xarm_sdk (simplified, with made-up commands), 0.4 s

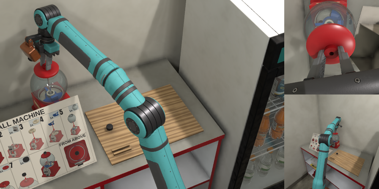R 761 372 287, -9 19 -98, -91 -42 0, 27. Base. Camera -682 507 1569, 65 -25 -72, -35 -94 2
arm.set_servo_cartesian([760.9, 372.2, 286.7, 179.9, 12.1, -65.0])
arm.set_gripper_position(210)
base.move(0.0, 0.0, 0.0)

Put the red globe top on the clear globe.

arm.set_servo_cartesian([761.1, 372.0, 272.4, 179.4, 12.4, -65.1])
arm.set_gripper_position(0)
base.move(-0.1, -0.2, 0.0)
